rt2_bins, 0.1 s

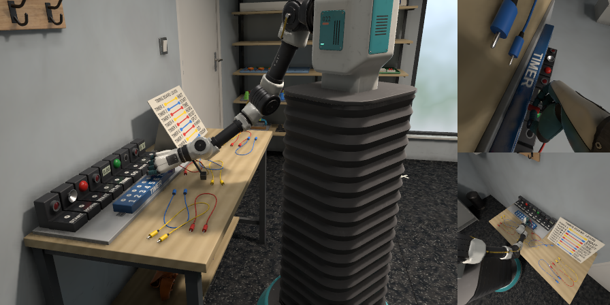R 461 -503 776, 32 -85 -42, 94 33 4, 0, tips 17 36 105, 18 57 108, 6 45 62, -11 43 55, -22 42 51. Base. Camera 957 726 1307, -54 -77 -34, -81 58 -3

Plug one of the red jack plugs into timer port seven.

0 128 128 128 128 128 128 255 127 122 130 127 133 130 128 128 128 128 128 128 128 128 128 128 128 128
